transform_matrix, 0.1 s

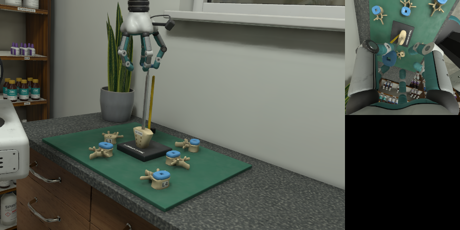R 503 171 296, 14 4 -99, -92 36 -12, 61, tips 0 -45 147, 33 -11 145, 21 29 145, -21 29 145, -44 -9 147. Base. Camera 87 -687 391, 52 82 -24, 85 -51 10
matrix: -0.353 -0.925 0.143 0.503 -0.931 0.362 0.044 0.171 -0.092 -0.118 -0.989 0.296; gripper: 0.061; thumb: 0.000 -0.045 0.147; index: 0.033 -0.011 0.145; middle: 0.021 0.029 0.145; ring: -0.021 0.029 0.145; little: -0.044 -0.009 0.147
base: 0.000 0.000 0.000

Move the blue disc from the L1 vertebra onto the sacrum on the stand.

matrix: -0.359 -0.919 0.160 0.504 -0.926 0.373 0.062 0.171 -0.117 -0.126 -0.985 0.291; gripper: 0.057; thumb: 0.000 -0.040 0.145; index: 0.034 -0.011 0.145; middle: 0.021 0.030 0.145; little: -0.035 -0.015 0.145
